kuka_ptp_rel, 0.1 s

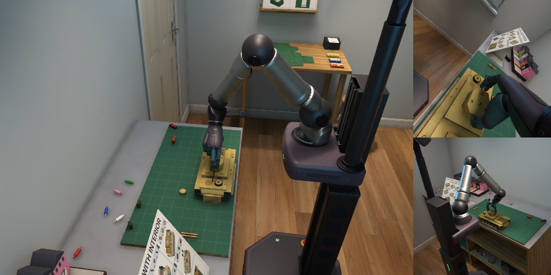R joints -20 43 -39 116 -109 -69 23, 413 33 135, 2 -1 -100, -1 100 -1, 72, tips 14 4 124, 24 91 126, 7 91 125, -10 43 56, -22 41 51. Torso joints 801. Base. Camera 291 1112 1010, 12 -81 -58, -99 -15 0

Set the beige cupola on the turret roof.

PTP_REL {A1 -0.17, A2 -0.40, A3 -0.20, A4 0.09, A5 -0.29, A6 -0.09, A7 0.29}
GRIP(73.6)
SET_ring({ring_x 0.0, ring_y -0.4, ring_z 4.5})
SET_little({little_x 1.0, little_y -1.0, little_z 3.4})
